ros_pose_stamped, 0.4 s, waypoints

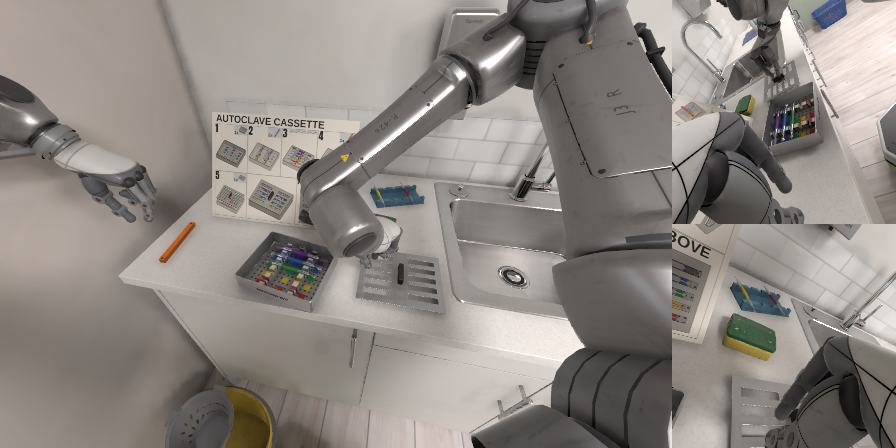R 460 -211 77, 7 -6 -100, 52 -85 9, 3, tips 16 36 134, 17 64 136, 7 47 80, -11 44 71. L 629 234 173, 0 0 -100, 24 97 0, 7, tips 16 -34 134, 17 -67 135, 7 -47 80, -11 -43 71. Base. Head -18 41. Camera 136 -24 491, 72 -23 -65, -30 -95 0
right_pose: {position: {x: 0.4597, y: -0.2105, z: 0.0768}, orientation: {x: 0.961, y: 0.271, z: 0.027, w: 0.037}}
right_gripper: {position: 0.0030}
right_thumb: {thumb_x: 0.0162, thumb_y: 0.0362, thumb_z: 0.1342}
right_index: {index_x: 0.0169, index_y: 0.0642, index_z: 0.1357}
right_middle: {middle_x: 0.0071, middle_y: 0.0468, middle_z: 0.0797}
right_ring: {ring_x: -0.0110, ring_y: 0.0436, ring_z: 0.0710}
left_pose: {position: {x: 0.6293, y: 0.2335, z: 0.1729}, orientation: {x: 0.121, y: 0.993, z: -0.001, w: 0.001}}
left_gripper: {position: 0.0070}
left_thumb: {thumb_x: 0.0158, thumb_y: -0.0341, thumb_z: 0.1345}
left_index: {index_x: 0.0168, index_y: -0.0675, index_z: 0.1352}
left_middle: {middle_x: 0.0071, middle_y: -0.0471, middle_z: 0.0802}
left_ring: {ring_x: -0.0111, ring_y: -0.0434, ring_z: 0.0712}
base: {forward: 0.0000, left: 0.0000, turn_left: 0.000}
head: {pan: -0.309, tilt: 0.710}

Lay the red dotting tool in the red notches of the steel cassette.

right_pose: {position: {x: 0.5102, y: -0.3469, z: 0.0750}, orientation: {x: 0.994, y: 0.111, z: 0.008, w: 0.010}}
right_gripper: {position: 0.0035}
right_thumb: {thumb_x: 0.0164, thumb_y: 0.0366, thumb_z: 0.1342}
right_index: {index_x: 0.0168, index_y: 0.0642, index_z: 0.1357}
right_middle: {middle_x: 0.0071, middle_y: 0.0468, middle_z: 0.0798}
right_ring: {ring_x: -0.0110, ring_y: 0.0437, ring_z: 0.0704}
left_pose: {position: {x: 0.6295, y: 0.2321, z: 0.1732}, orientation: {x: 0.121, y: 0.993, z: 0.000, w: 0.001}}
left_gripper: {position: 0.0067}
left_thumb: {thumb_x: 0.0159, thumb_y: -0.0341, thumb_z: 0.1345}
left_index: {index_x: 0.0164, index_y: -0.0666, index_z: 0.1351}
left_middle: {middle_x: 0.0071, middle_y: -0.0472, middle_z: 0.0803}
left_ring: {ring_x: -0.0111, ring_y: -0.0432, ring_z: 0.0708}
head: {pan: -0.307, tilt: 0.709}
